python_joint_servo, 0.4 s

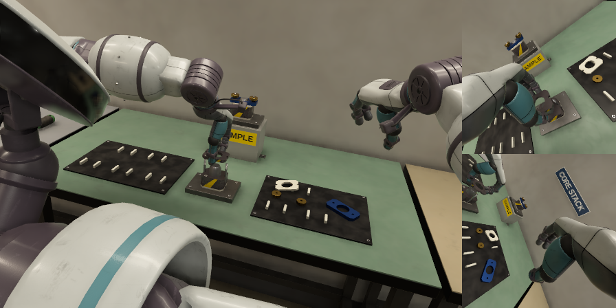R joints -14 96 74 116 87 -49 -13, 718 -421 1142, 55 -14 -82, 66 68 32, 68, tips 21 14 153, 34 102 155, 9 102 155. L joints 142 27 -95 111 67 -87 88, 731 -40 979, -1 2 -100, -100 -8 1, 51, tips 22 -21 153, 29 -92 155, 6 -93 154. Torso joints 289. Base. Camera -98 -341 1412, 86 27 -44, 34 -94 9
right.servo_j([-0.243, 1.674, 1.285, 2.025, 1.523, -0.857, -0.235])
right.gripper.move(0.068)
right.move_thumb(0.021, 0.014, 0.153)
right.move_index(0.034, 0.102, 0.155)
right.move_middle(0.009, 0.102, 0.155)
left.servo_j([2.471, 0.478, -1.656, 1.932, 1.177, -1.524, 1.544])
left.gripper.move(0.051)
left.move_thumb(0.022, -0.021, 0.153)
left.move_index(0.029, -0.092, 0.155)
left.move_middle(0.006, -0.093, 0.154)
torso.move(0.289)
base.move(0.000, 0.000, 0.000)

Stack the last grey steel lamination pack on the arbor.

right.servo_j([-0.243, 1.673, 1.286, 2.025, 1.524, -0.857, -0.236])
right.gripper.move(0.069)
left.servo_j([2.467, 0.477, -1.657, 1.935, 1.169, -1.521, 1.550])
left.gripper.move(0.036)
left.move_thumb(0.022, -0.035, 0.151)
left.move_index(0.029, -0.083, 0.153)
left.move_middle(0.006, -0.089, 0.153)
